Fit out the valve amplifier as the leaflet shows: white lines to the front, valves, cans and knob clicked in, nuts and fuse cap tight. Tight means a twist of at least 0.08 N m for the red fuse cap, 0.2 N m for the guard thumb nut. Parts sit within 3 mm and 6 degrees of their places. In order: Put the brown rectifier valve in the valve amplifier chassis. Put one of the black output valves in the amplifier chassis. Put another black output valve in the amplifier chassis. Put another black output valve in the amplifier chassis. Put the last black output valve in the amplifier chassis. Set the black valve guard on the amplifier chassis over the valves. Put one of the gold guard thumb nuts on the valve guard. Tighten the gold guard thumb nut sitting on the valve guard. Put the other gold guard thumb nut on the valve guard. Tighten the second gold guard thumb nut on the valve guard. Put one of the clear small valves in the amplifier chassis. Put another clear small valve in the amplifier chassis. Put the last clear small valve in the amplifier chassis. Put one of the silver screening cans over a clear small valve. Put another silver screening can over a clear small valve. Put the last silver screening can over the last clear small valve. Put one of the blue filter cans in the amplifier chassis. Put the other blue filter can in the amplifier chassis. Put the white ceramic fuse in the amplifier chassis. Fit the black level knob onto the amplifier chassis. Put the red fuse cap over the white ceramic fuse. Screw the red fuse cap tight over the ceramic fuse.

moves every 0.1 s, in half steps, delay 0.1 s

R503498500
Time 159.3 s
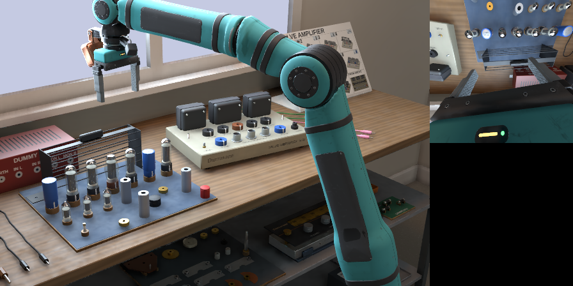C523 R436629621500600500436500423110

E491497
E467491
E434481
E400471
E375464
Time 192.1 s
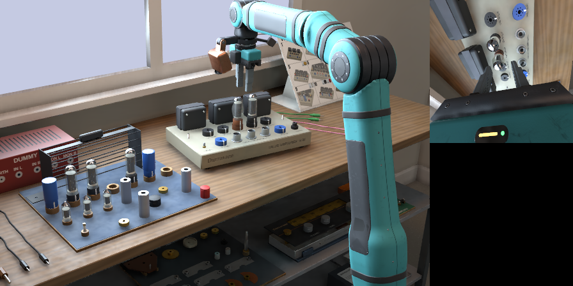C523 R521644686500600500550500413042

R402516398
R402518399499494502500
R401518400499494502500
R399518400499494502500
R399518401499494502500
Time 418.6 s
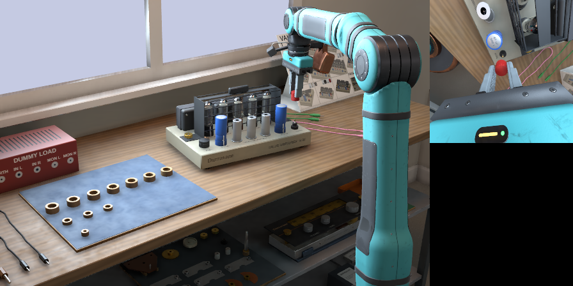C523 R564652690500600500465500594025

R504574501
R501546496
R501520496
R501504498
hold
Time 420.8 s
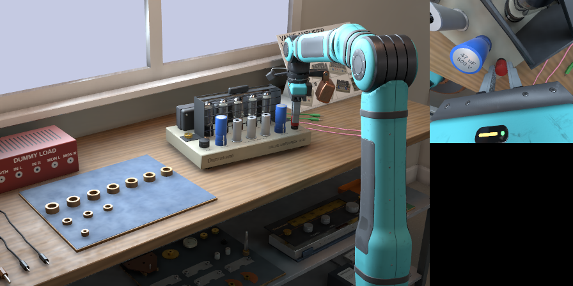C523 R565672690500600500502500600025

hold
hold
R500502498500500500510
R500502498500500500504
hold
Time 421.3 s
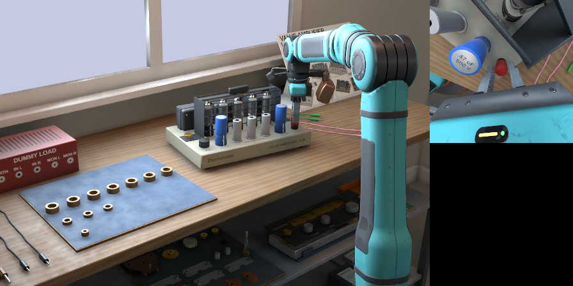C523 R565672690500600500505500600030

hold
R502496498502496504500
R500496498500486510500
R500496498501478516500
R500494498500474520500
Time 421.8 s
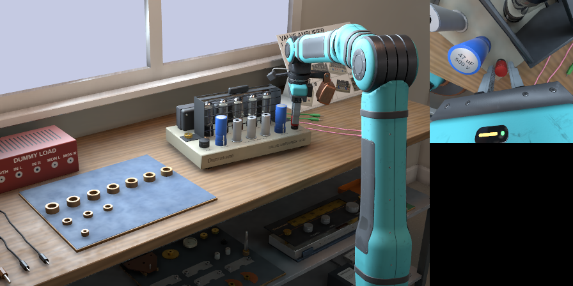C523 R565672691497600500500500600029

R492494492500478518500
R479496485
R489496485
R525496493
R546496501
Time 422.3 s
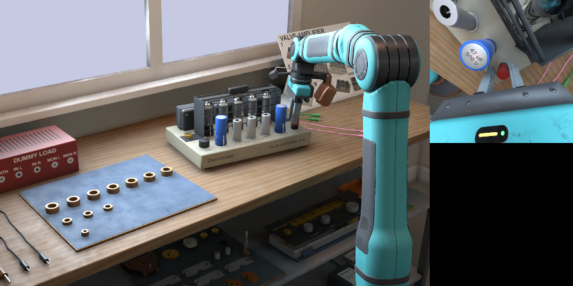C523 R563672690488599499489500599030

R541496513
R504496515
R459498507
R444498494
R456498483
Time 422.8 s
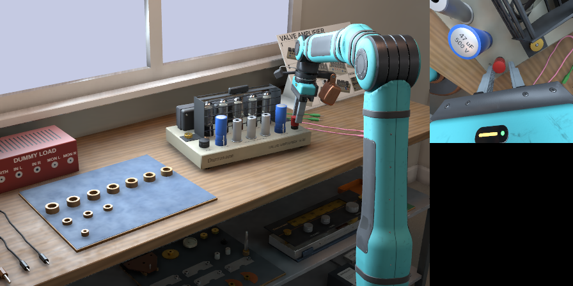C523 R565672691488599498489500599031

R498498482
R542498487
R556496502
R543496513
R502496514
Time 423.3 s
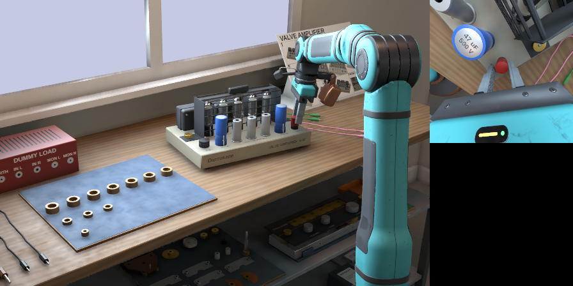C523 R567672690487599499489500599029

R459496507
R444498494
R458498483
R498496482
R542496487
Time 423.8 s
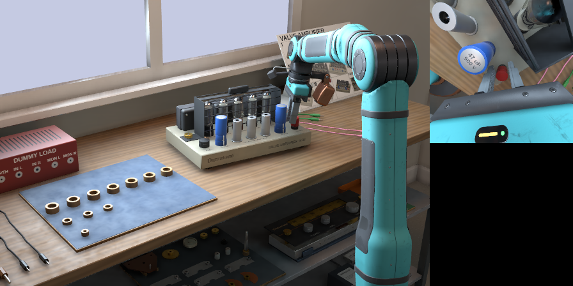C523 R561672690488599498489500599029

R556496502
R543496513
R502496514
R459496507
R444498494
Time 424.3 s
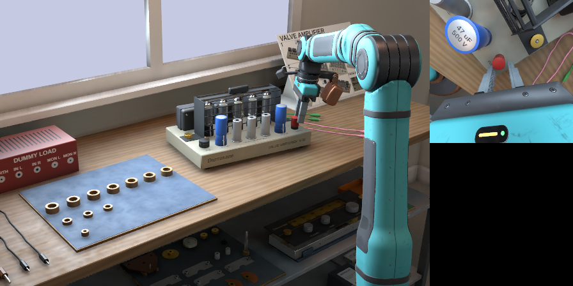C523 R568672691488599498489500599031

R458498483
R498496482
R542496487
R556496502
R543496513
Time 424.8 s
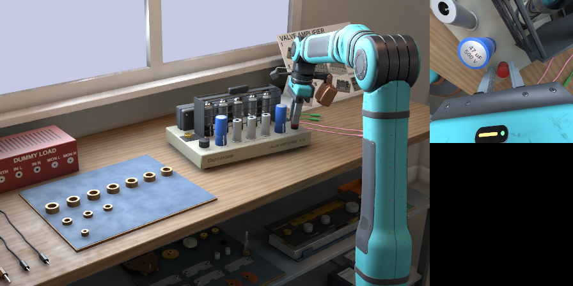C523 R565672690488599499489500599031

R502496514
R459496507
R444498494
R454498483
R492498481
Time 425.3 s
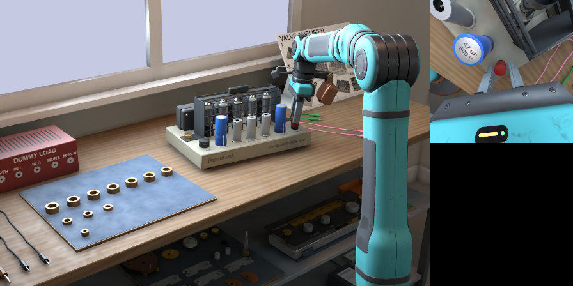C523 R563672691489599498488501599030

R540498486
R556496500
R549496514
R522496515500494498500
R495496507500480498500
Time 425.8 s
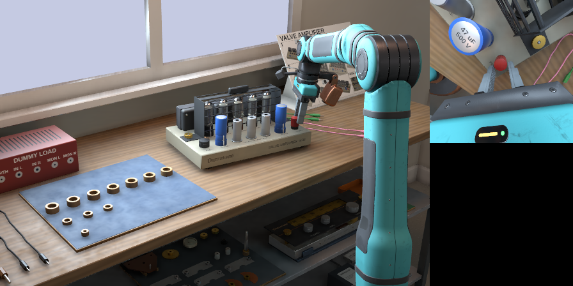C523 R568672690487599499488500599029

R482498498500468498500
R477498490500462500500
R480498490500468500500
hold
R496496494
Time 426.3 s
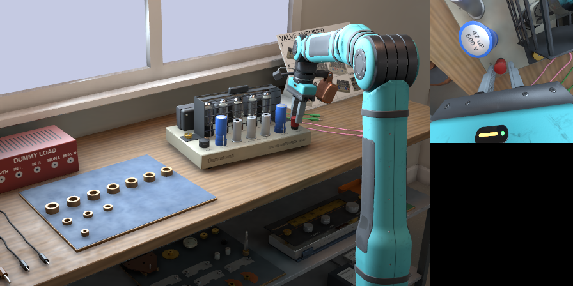C523 R565672691489599496467500595029

hold
hold
R499498497500500500492
hold
R499498497500500500492
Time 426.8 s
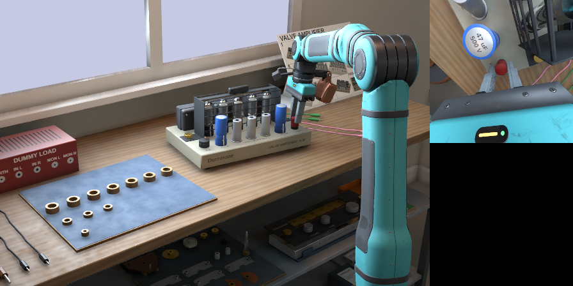C523 R565672690489599496466500594025

hold
R501498498500506500492
R501498498500520500500
R501498498500532500500
R499498497502540501500
R499498498502542501500
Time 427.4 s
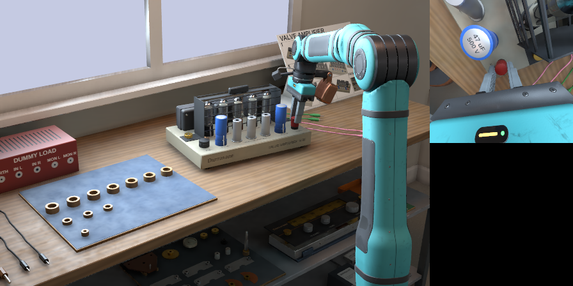C523 R565672690489599497474500596025

R500498498500542500500
R500498498500542500500
R502498498500542500500
R500498498500534500500
hold
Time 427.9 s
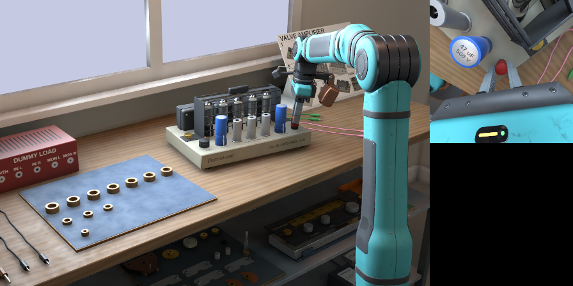C523 R565672690488599500503500600025

hold
hold
hold
R500498498500502502515
hold
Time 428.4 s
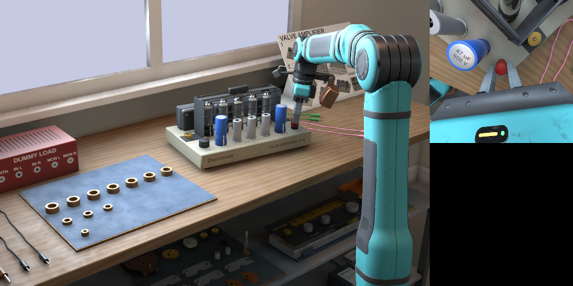C523 R565672690488599501512500599025

hold
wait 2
R500496498
R500492498
R500474498500500496500
R501450496501500492500
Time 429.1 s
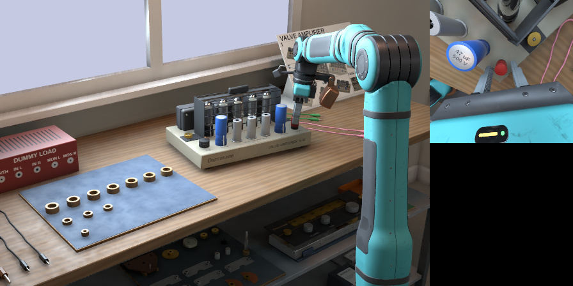C523 R565672691488599501512500599040

R504418487500500486500
R507396475498500484500
R509384459498500486500
R507384443499500490500
R509390428499500494500
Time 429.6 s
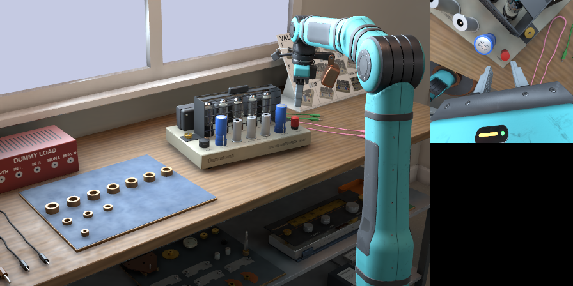C523 R566654686497600501512500599040

R508402422500500496500
R509420430
R507438443
R504462465498500498500
R502480482
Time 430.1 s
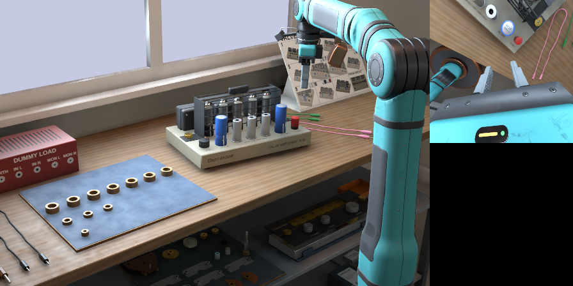C523 R568636673499600501513499599040

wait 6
R499496496
hold
hold
R500498498502500500540
R500498498502500500540
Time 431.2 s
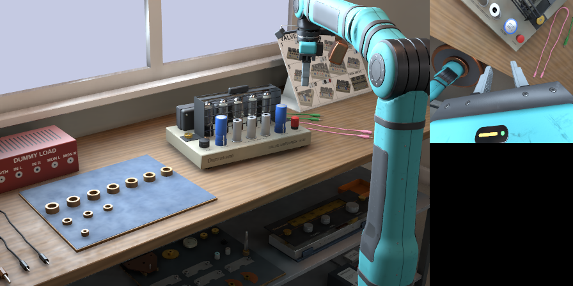C523 R568634671500600500513500599040

R499498496500500500540
R499498496500500500536
hold
hold
hold
